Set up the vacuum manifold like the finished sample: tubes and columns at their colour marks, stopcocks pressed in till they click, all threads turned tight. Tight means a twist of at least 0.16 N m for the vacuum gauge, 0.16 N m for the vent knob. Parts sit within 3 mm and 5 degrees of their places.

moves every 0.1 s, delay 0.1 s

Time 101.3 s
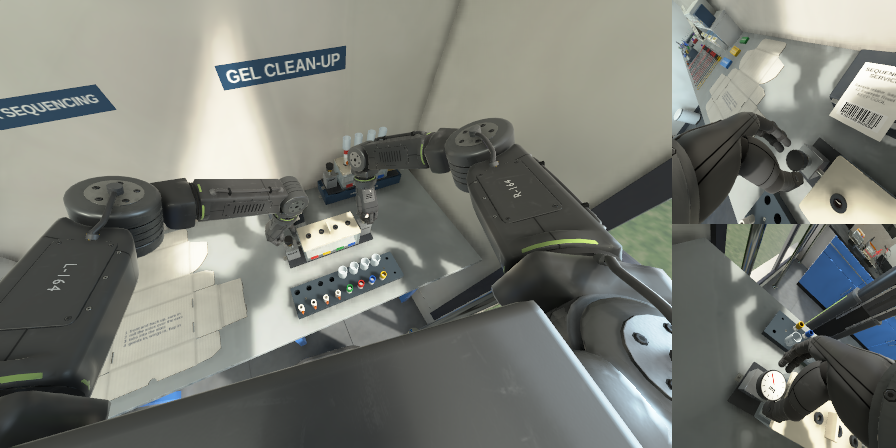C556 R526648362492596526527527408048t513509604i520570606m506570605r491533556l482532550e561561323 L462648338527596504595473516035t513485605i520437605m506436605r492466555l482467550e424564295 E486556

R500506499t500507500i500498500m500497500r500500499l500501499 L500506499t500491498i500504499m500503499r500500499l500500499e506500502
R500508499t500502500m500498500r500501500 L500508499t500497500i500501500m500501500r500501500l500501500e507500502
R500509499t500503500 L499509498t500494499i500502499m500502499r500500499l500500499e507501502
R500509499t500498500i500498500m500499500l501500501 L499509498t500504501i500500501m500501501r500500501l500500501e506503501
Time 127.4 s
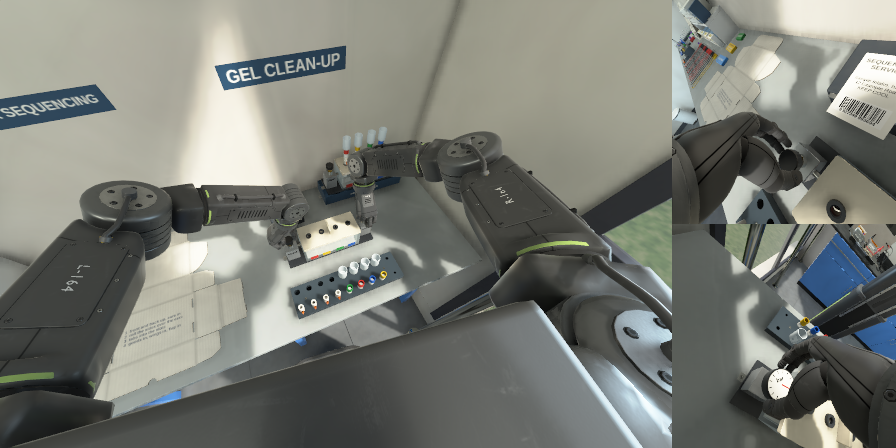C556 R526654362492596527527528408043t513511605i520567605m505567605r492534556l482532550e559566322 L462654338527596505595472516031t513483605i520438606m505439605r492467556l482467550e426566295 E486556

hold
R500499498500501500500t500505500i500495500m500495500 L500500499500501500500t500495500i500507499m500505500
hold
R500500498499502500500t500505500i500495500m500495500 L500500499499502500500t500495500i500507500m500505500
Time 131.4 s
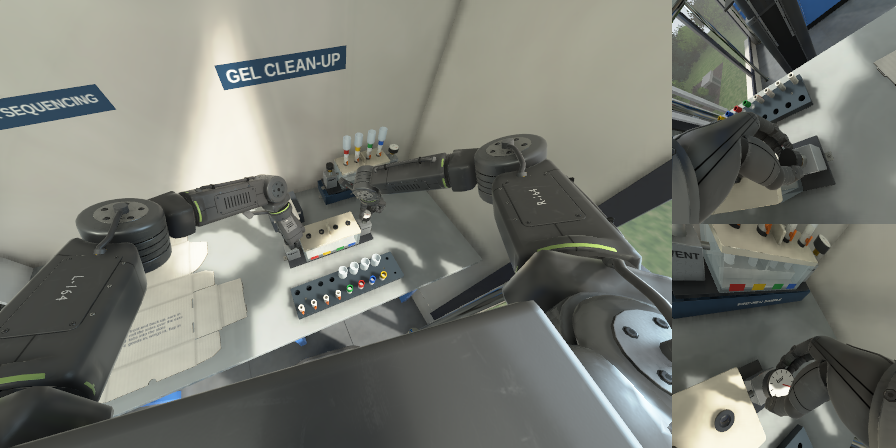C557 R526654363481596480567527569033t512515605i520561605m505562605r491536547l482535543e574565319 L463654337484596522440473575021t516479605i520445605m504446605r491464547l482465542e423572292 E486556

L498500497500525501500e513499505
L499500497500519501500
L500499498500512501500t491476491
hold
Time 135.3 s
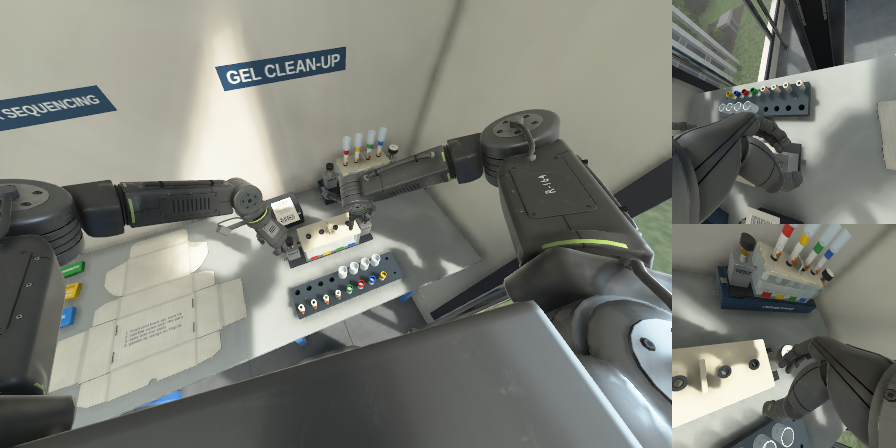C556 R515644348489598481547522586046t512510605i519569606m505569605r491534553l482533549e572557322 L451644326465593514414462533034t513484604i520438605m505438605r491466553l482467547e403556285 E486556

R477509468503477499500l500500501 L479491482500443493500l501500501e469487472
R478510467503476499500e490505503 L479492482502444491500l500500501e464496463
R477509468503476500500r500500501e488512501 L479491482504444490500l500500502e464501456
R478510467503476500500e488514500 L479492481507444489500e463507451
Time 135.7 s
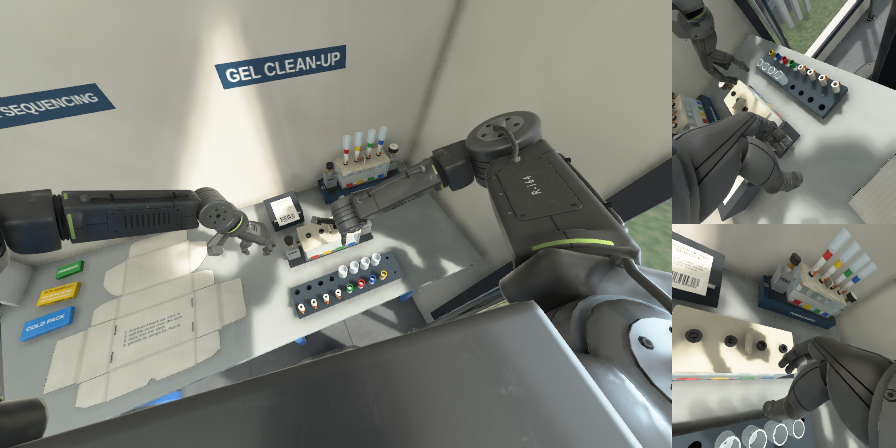C556 R507647337496598483521518596046t512510605i519569606m505569605r491534555l482533550e567558323 L444640320470595492410469470034t513484604i520438605m505438605r491466555l482467549e392550275 E486556

R478510468503477500500e486514500 L479491480509444489500
R479510468503477501500e483510501 L480492479512445490500
R478510468503477501500 L480492480514446492500
R479509468504477501500 L481494482514453494500
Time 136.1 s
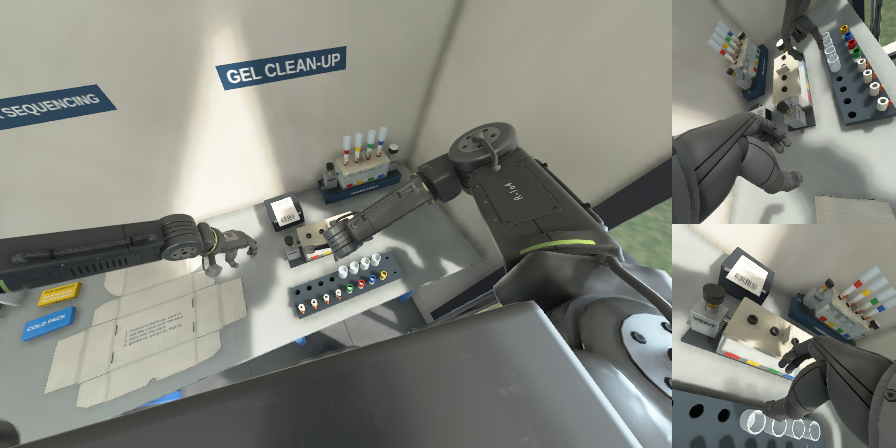C556 R500651326501599486493514599046t512510605i519569606m505569605r491534556l482533550e563563323 L437638314489599488445484418034t513484604i520438605m505438605r491466555l482467550e379554257 E486556

R479509468504477501500 L482495484512462496500
R479510468503476502500 L488497489508476498500
R479510469503476502500
R480510469503477502500 L500500499502496500500
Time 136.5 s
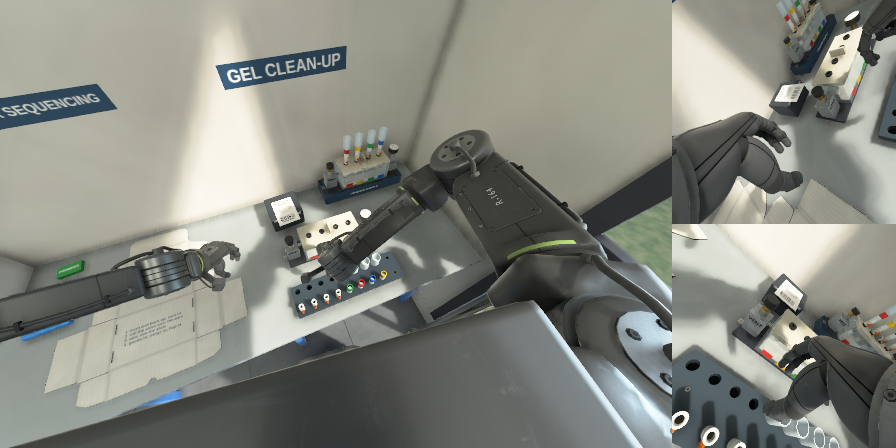C556 R491655315503600491462509592046t512510605i519569606m505569605r491534556l482533550e555568323 L431636308499600500491500400034t513484604i520438605m505438605r491466555l482467550e375562242 E486556

R480510468503477502500e488519495 L501500500
R480510468503477502500e495525492
R479510468502476503500e500529490
R480510468502476503500e499527490
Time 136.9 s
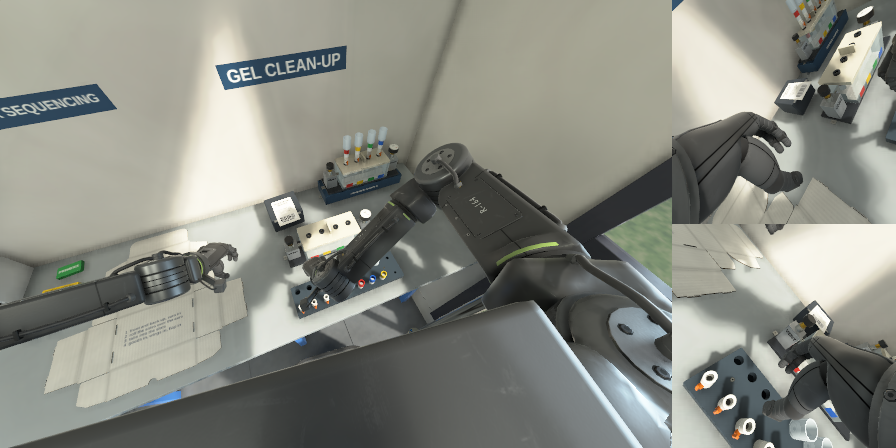C556 R484658305503600495441506581046t512510605i519569606m505569605r491534556l482533550e552573322 L431637308499600501493501400034t513484604i520438605m505438605r491466555l482467550e375562242 E486556

R480510469502477503500e498526489
R482511472502481503500
R485511476501486503500
R491508484501492502500
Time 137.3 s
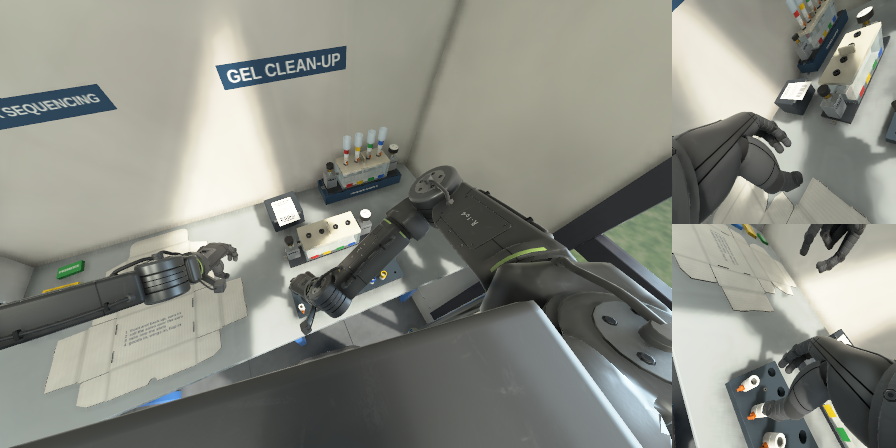C556 R477662295501600499421502562046t512510605i519569606m505569605r491534556l482533550e551582318 L431637308499600501493501400034t513484604i520438605m505438605r491466555l482467550e375562242 E486556

hold
hold
hold
R501499500
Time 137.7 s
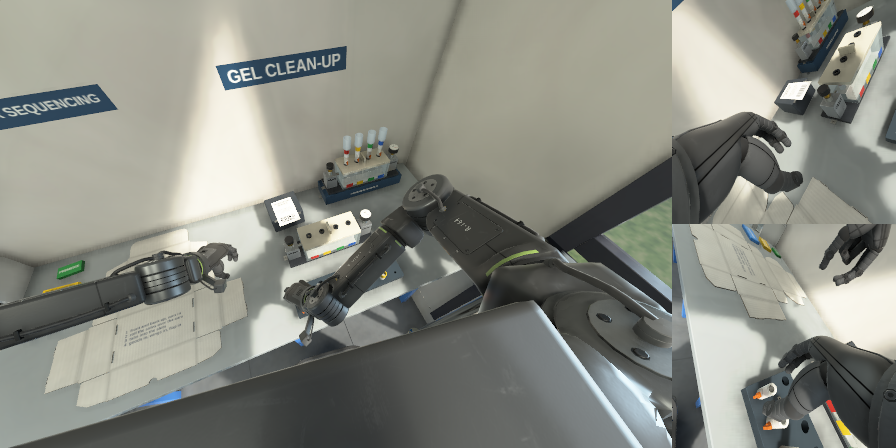C556 R474664291500600499417500556046t512510605i519569606m505569605r491534556l482533550e549585317 L431637308499600501493501400034t513484604i520438605m505438605r491466555l482467550e375562242 E486556

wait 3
R502500500 L502499499
L503499499
hold
hold
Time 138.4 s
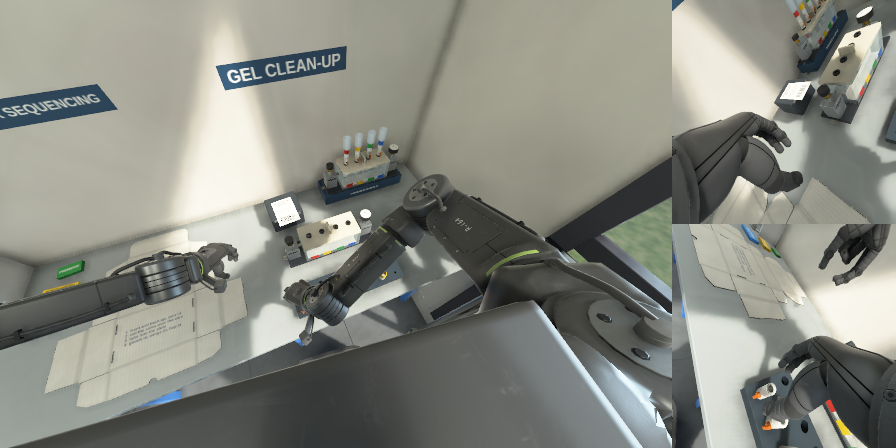C556 R475664291500600499417500556046t512510605i519569606m505569605r491534556l482533550e549585317 L431637308499600501493501400034t513484604i520438605m505438605r491466555l482467550e375562242 E486556

hold
hold
Re514513493
Re526527483
Re535538474
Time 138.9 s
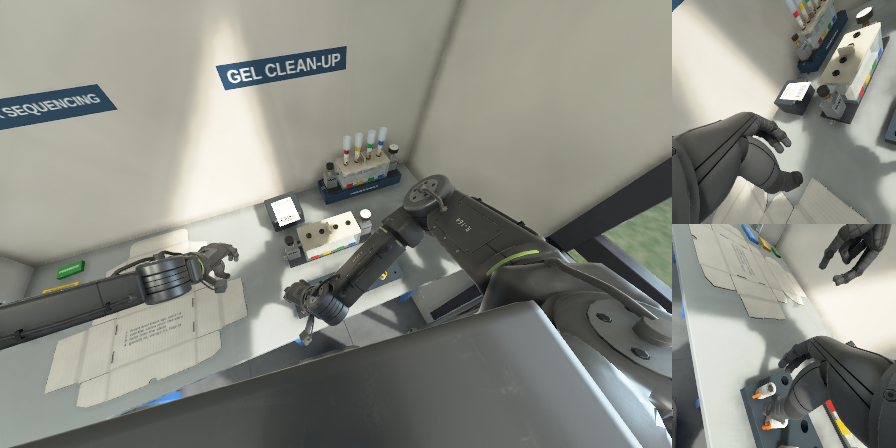C556 R474664291500600499417500556046t512510605i519569606m505569605r491534556l482533550e550586316 L431637308499600501493501400034t513484604i520438605m505438605r491466555l482467550e375562242 E486556

Re534540469
Re531539464
Re527538461
Re523536457
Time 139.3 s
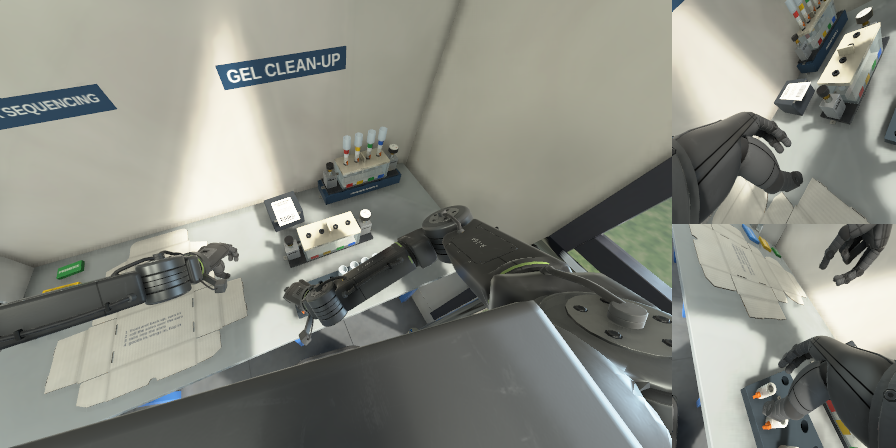C556 R474664291500600499417501556046t512510605i519569606m505569605r491534556l482533550e561598307 L431636308499600501493501400034t513484604i520438605m505438605r491466555l482467550e375562242 E486556

Re517528463
hold
hold
hold
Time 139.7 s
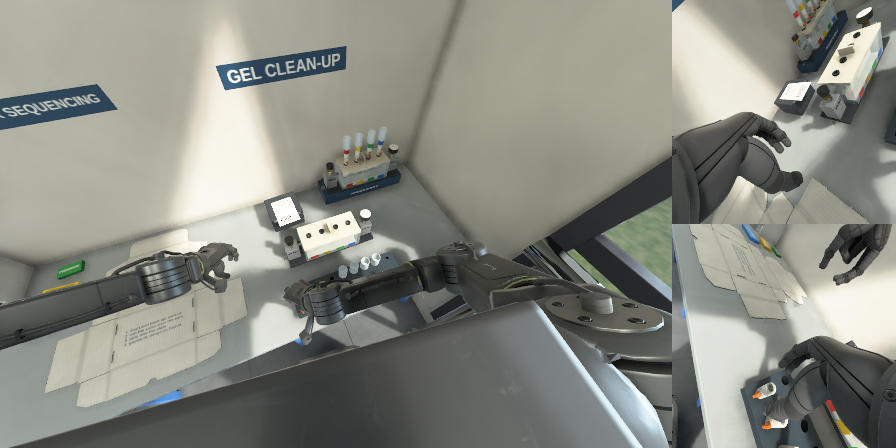C556 R475664292500600499417500556046t512510605i519569606m505569605r491534556l482533550e568609294 L431637309499600501493501400034t513484604i520438605m505438605r491466555l482467550e375562243 E486556

hold
R502506499t500502500i500499500m500498500
R503512498501499500500t500505500i500496500m500495500
R503516498i500495500
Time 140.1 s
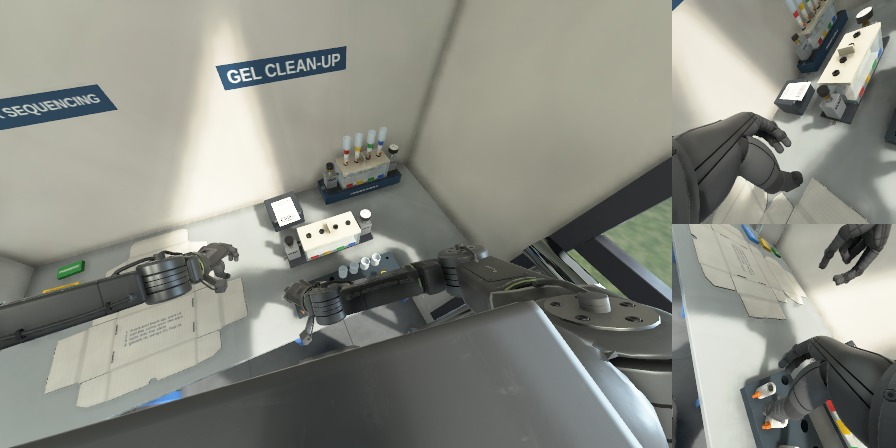C556 R475665291500600499417500556046t512510605i519569606m505569605r491534556l482533550e568609294 L431637308499600501493501400034t513484604i520438605m505438605r491466555l482467550e375562242 E486556

R501515498t500504500i500495500m500495500
R501510499t500504500i500494500m500495500
R501505499t500505500i500494500m500495500
Ri500493500m500495500
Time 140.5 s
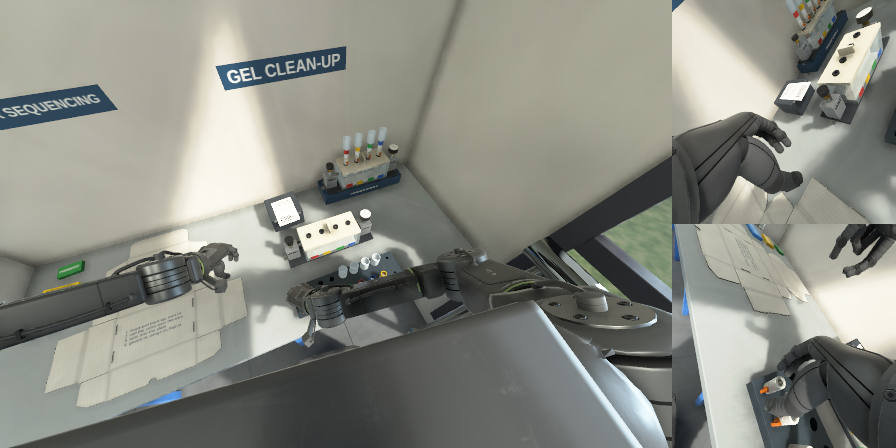C556 R475670291500600500417500555035t513515605i519563606m505562605r491534556l482533550e568610292 L431637308499600501493501400034t513484604i520438605m505438605r491466555l482467550e375562243 E486556

R501500499t500505500i500493500m500495500
Rt500505500i500493500m500495500
Rt500506500i500493500m500495500
Rt500506500i500493500m500495500
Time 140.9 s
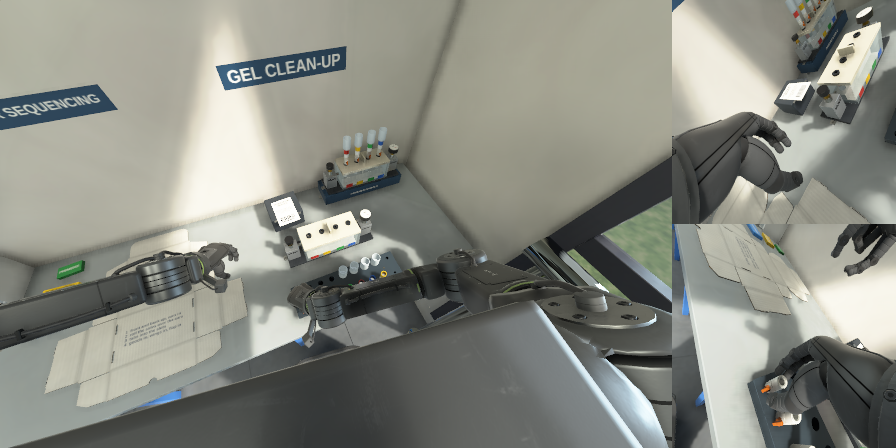C556 R475671291500600500417500555020t513521605i519553606m505555605r491534556l482533550e568610292 L431637308499600501493501400034t513484604i520438605m505438605r491466555l482467550e375562243 E486556

Rt500506500i500493500m500495500
Rt500506500i500493500m500495500
Rt500503499i500498499m500495500
Rt500501499m500495500
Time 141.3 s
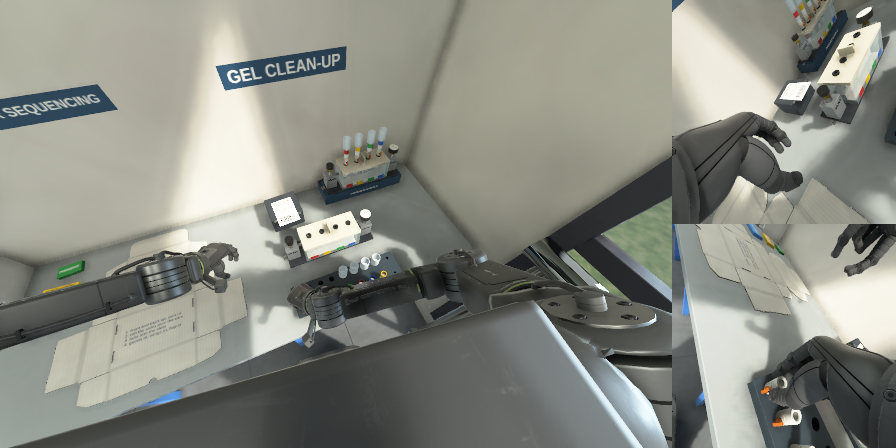C556 R475670291500600500417500555011t513525605i520548607m505550605r491534556l482533550e568610292 L431637308499600501493501400034t513484604i520438605m505438605r491466555l482467550e375562243 E486556

Rt500507498i499493498m500498499
Rt501513497i499491498m500498498r500500498l500500499
R501497499t501514497m500498498l501500498
R501485499m500496498r500500497
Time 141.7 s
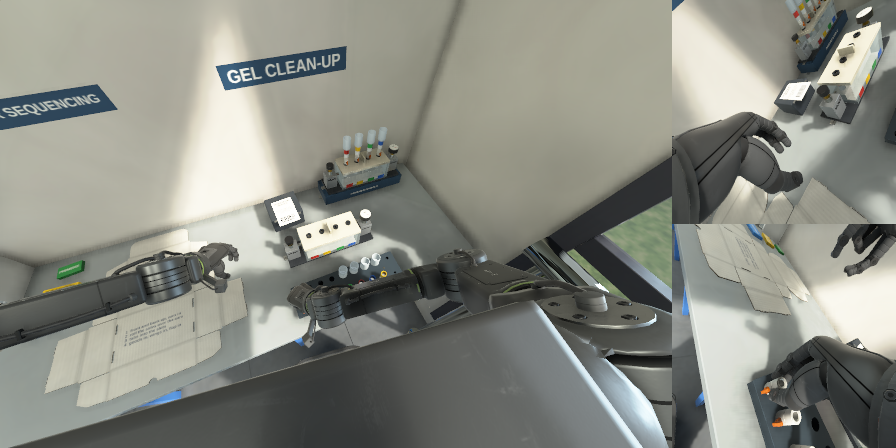C556 R475670291500600500417500555008t512526605i521546607m505549605r491534555l482533549e568610292 L431637308499600501493501400034t513484604i520438605m505438605r491466555l482467550e375562242 E486556

R501471502l501500498
R502459512t503511497r500500498l501500498
R503455525
R503461541501501501500t504513496i497491496m499494497r500500498l500500498e507475526
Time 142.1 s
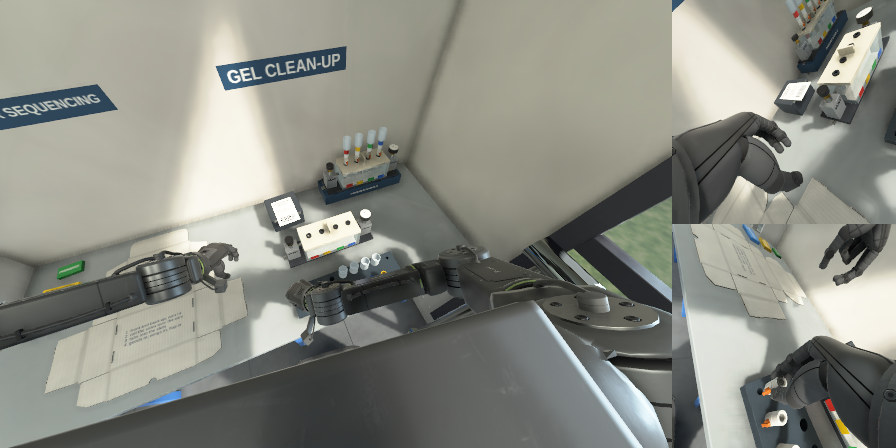C556 R475661294500600500417500555008t511527605i521546607m506549605r492534552l483533547e569607296 L431637309499600501493501400034t513484604i520438605m505438605r491466555l482467550e375562243 E486556

R504471553t504514495i497490496r500500498l500500498e508473526
R504478560501502502500t504513496i497491497m499495498r500500498e507473524
R505482563501502502500r500500498l500500498e507474522
R505482564501502502500i497490496r500501498
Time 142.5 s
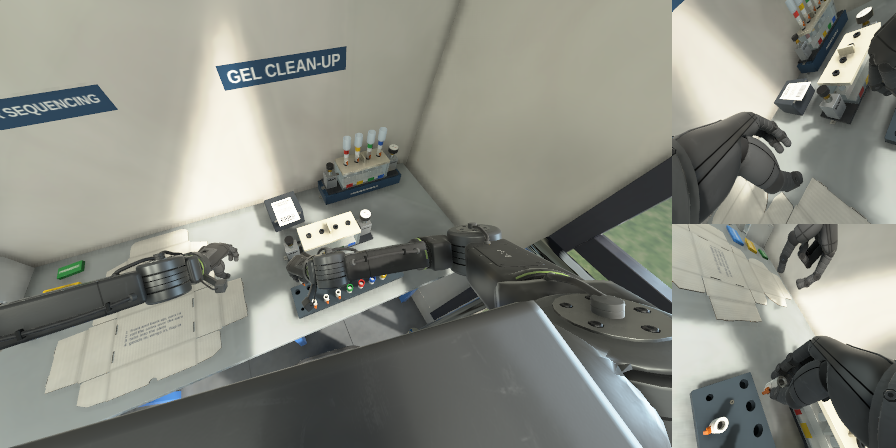C556 R476651311499600501418498557007t512527605i521547607m505548605r492533550l482533545e572598304 L431637308499600501493501400034t513484604i520438605m505438605r491466555l482467550e375562242 E486556

R505483563501502502500t503514496i497489496m500495498l500501499
R504484560
R504486555502501502500
R504490545t503515495r500501499l500501499
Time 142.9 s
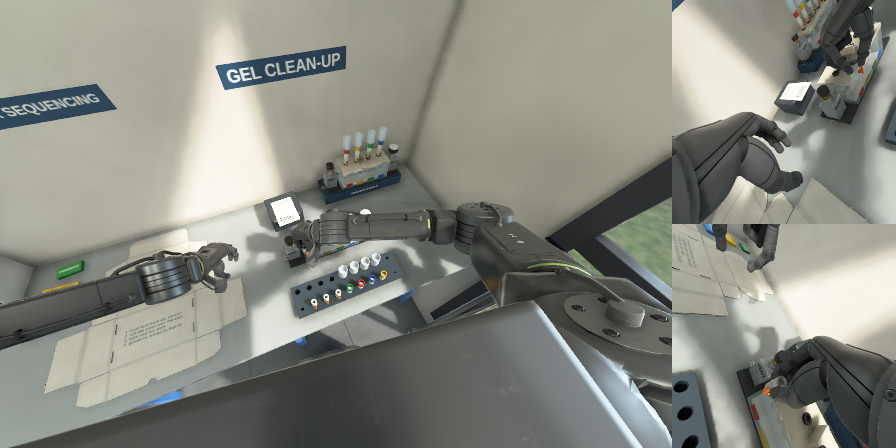C556 R477645333497600502419496558007t512527605i521546607m505548605r492534548l482534544e572590310 L431636308499600501493501400034t513484604i520438605m505438605r491466555l482467550e375562242 E486556

R504494533501501501500
R502501518
R501506507
R501506501i497489496r499501499
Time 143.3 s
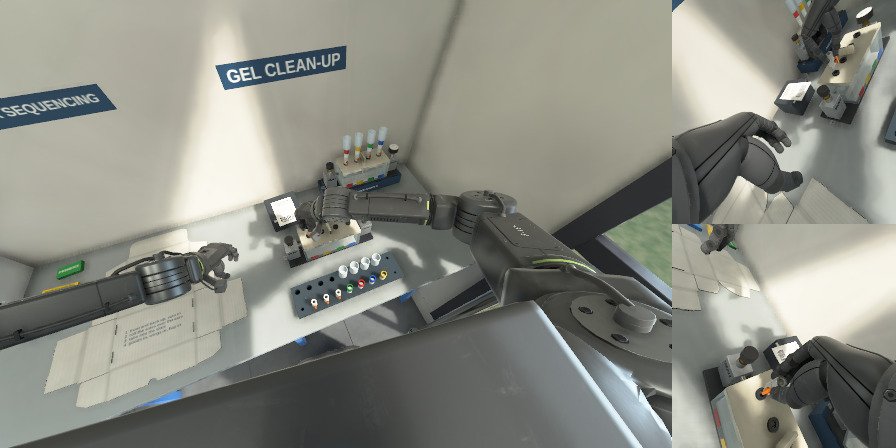C556 R478643344496600502419495559007t512528605i521546607m505548605r492535547l482535543e572588312 L431636308499600501493501400034t513484604i520438605m505438605r491466555l482467550e375562242 E486556

hold
hold
hold
R500500499500501500500
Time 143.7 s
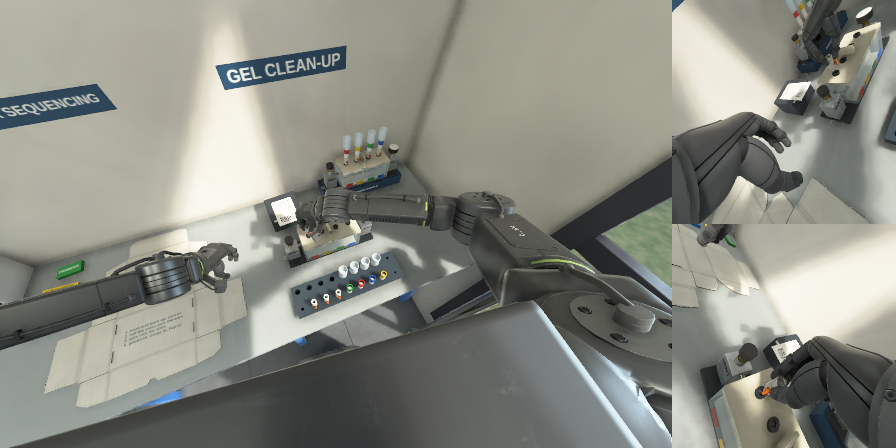C556 R478645344496600503419495559007t512528605i521546607m505548605r491536547l482535543e571588311 L431636308499600501493501400034t513484604i520438605m505438605r491466555l482467550e375562242 E486556

R500500499500506501500
R500502499499510501500e497505498
R501503499499509501500t504514495i496488495
R501505499
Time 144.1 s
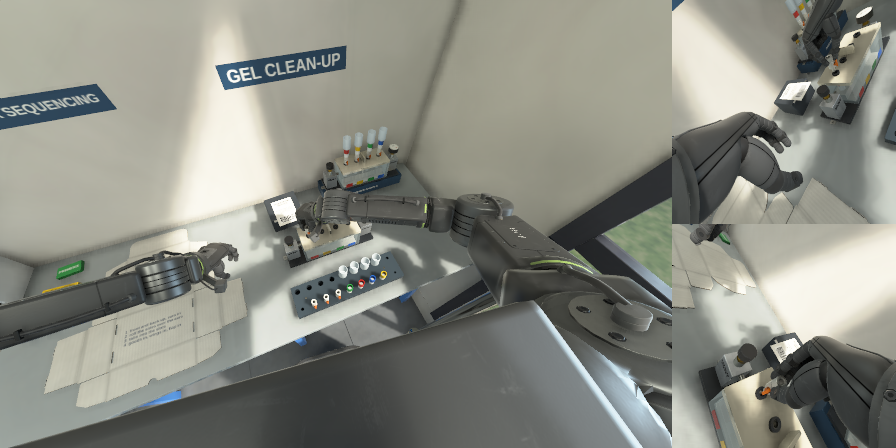C556 R478646344495600502424495564007t512528605i521546607m505548605r491536547l482535543e570590311 L431636308499600501493501400034t513484604i520438605m505438605r491466555l482467550e375562242 E486556

R501506499
R501507499
R501507499
R501507499
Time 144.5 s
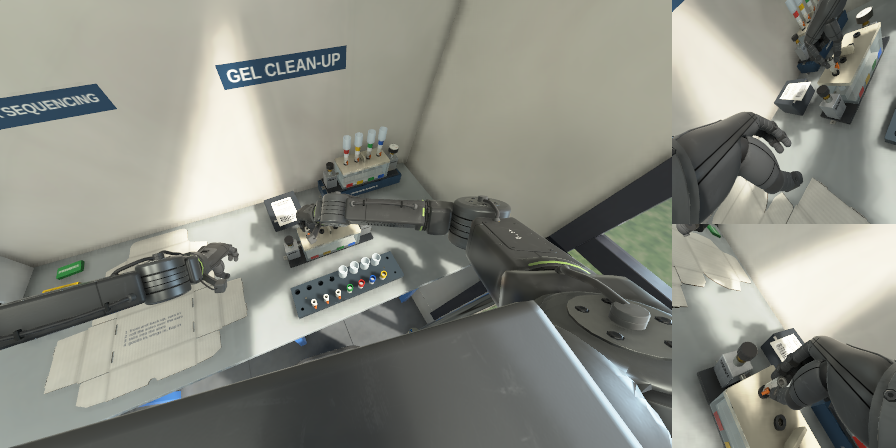C556 R478647344495600502426495567007t512527605i521546606m505547605r491536547l482535543e570591310 L431636308499600501493501400034t513484604i520438605m505438605r491466555l482467550e375562242 E486556

R501506499
R501505499
hold
hold
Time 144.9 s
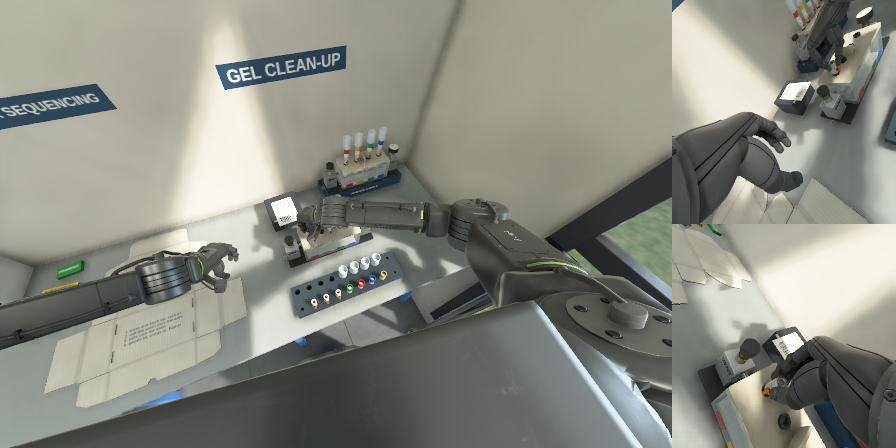C556 R478650344495600502425495566007t512527605i521546606m505547605r491536547l482535543e570592310 L431636308499600501493501400034t513484604i520438605m505438605r491466555l482467550e375562242 E486556

R501499499
hold
hold
hold
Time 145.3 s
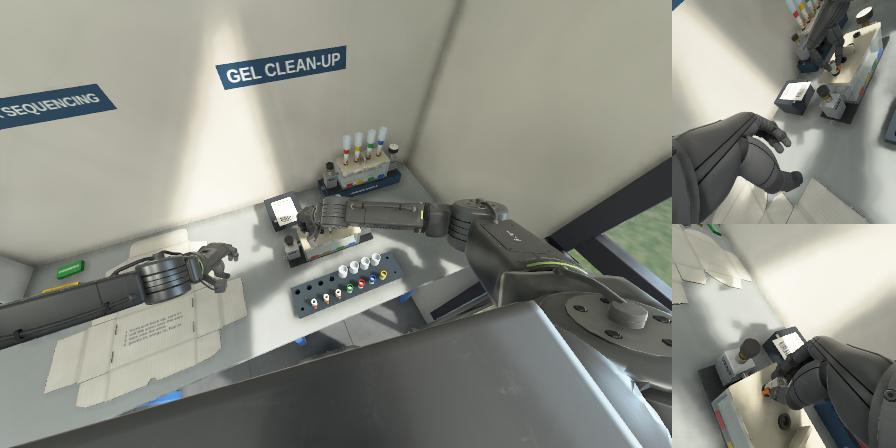C556 R478650344495600502425495566007t512527605i521546606m505547605r491536547l482535543e570592310 L431636308499600501493501400034t513484604i520438605m505438605r491466555l482467550e375562242 E486556

hold
hold
R501503499t505517494i496487495m500495497
R501506499t505523491i496484493m500492496
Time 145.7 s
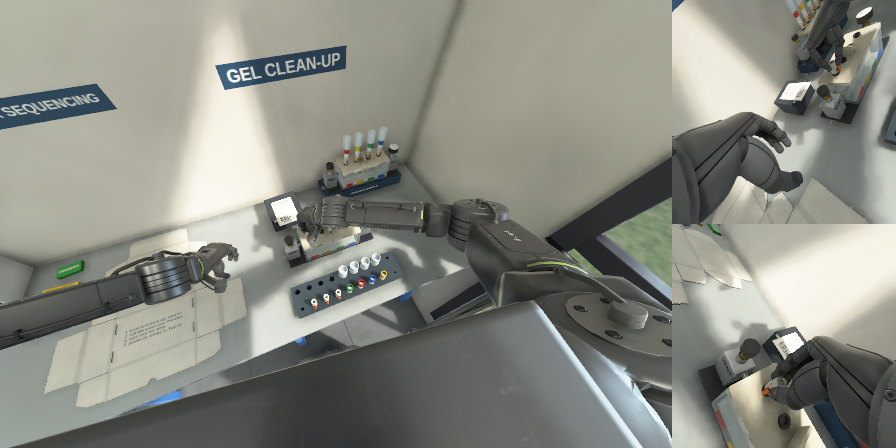C556 R478650344495600502425495566007t512527605i520546606m505547605r491536547l482535543e570592310 L431636308499600501493501400034t513484604i520438605m505438605r491466555l482467550e375562242 E486556

R501507499t505524491
R501509499i498484493
R502510500t503524491i503485494
R502511499
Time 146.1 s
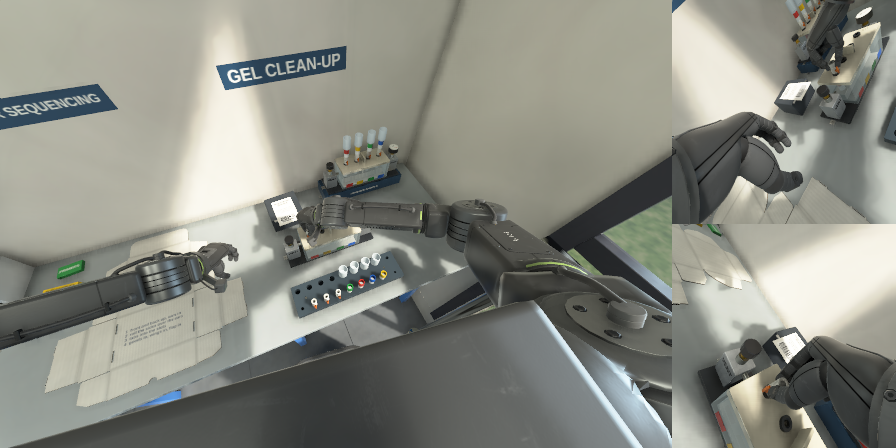C556 R478650345495600503425494566007t515527605i513547606m505547604r491536547l482535543e569592310 L431636309499600501493501400034t513484604i520438605m505438605r491466555l482467550e375562243 E486556

R502512499t500525490i503484494
R502513499
R501513500
R501513500t500522491i494492496
